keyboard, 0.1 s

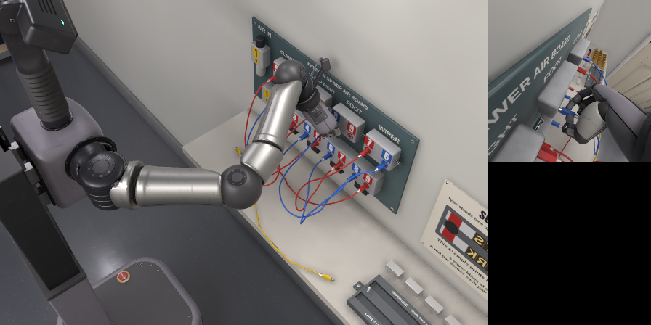R 177 1005 925, 25 88 41, 50 25 -83, 0, tips 7 31 90, 16 47 92, 5 38 53, -9 37 47. Base. Camera 1269, -3 77 63, 100 4 0

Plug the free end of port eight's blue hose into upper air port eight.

> r1 i1
